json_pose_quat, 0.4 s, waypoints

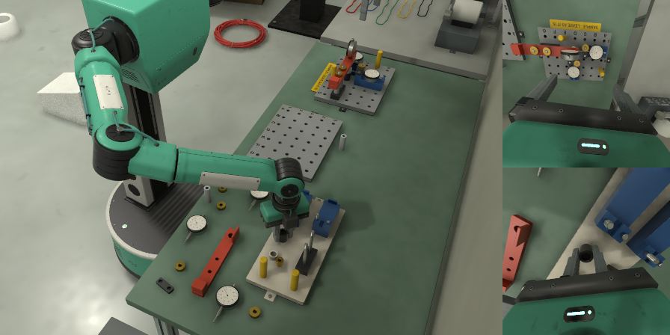R 686 -299 39, 0 0 -100, 63 78 0, 25. L 551 502 273, 0 0 -100, 0 100 0, 110. Base. Camera 1019 -975 1028, -38 60 -71, 85 53 0
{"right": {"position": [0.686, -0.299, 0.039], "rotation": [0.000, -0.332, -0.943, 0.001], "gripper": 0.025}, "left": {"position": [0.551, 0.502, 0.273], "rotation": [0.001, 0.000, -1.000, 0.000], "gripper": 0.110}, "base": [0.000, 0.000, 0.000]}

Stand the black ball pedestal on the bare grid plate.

{"right": {"position": [0.677, -0.283, 0.112], "rotation": [0.000, -0.332, -0.943, 0.000], "gripper": 0.015}, "left": {"rotation": [0.001, 0.000, -1.000, -0.001]}}
